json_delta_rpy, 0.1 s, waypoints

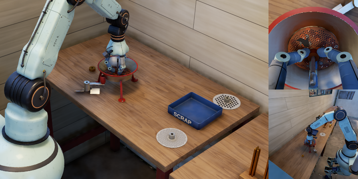R 460 97 95, 0 -1 -100, 25 97 -1, 18, tips 0 -16 146, 15 9 145, -15 9 146. Base. Camera -658 -1165 1102, 58 60 -55, 73 -68 2

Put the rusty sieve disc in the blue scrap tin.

{"arm": {"position": {"x": -0.8, "y": 0.3, "z": 29.9}, "rotation": {"roll": -0.1, "pitch": -0.2, "yaw": -0.1}, "grip": 0.02, "thumb": {"thumb_x": 0.0, "thumb_y": 15.5, "thumb_z": -8.4}, "index": {"index_x": -17.8, "index_y": -10.7, "index_z": -11.1}, "middle": {"middle_x": 18.2, "middle_y": -10.9, "middle_z": -11.4}}, "base": {"forward": 0.0, "left": 0.1, "turn_left": 0.0}}
